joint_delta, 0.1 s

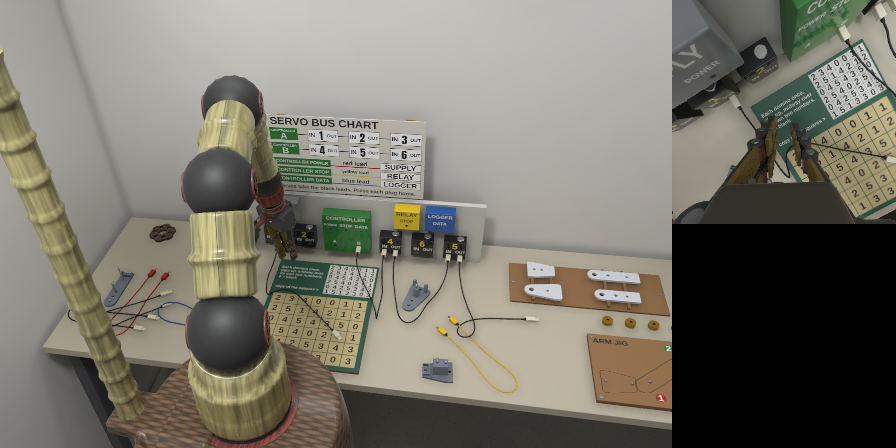R joints -17 39 37 73 -16 24 55, 669 166 105, 16 -7 -98, -40 -92 0, 21. Torso joints 355. Base. Camera -543 -373 1264, 74 24 -63, 27 -96 -5

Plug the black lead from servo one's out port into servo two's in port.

R502484519505471513622500 B500500500
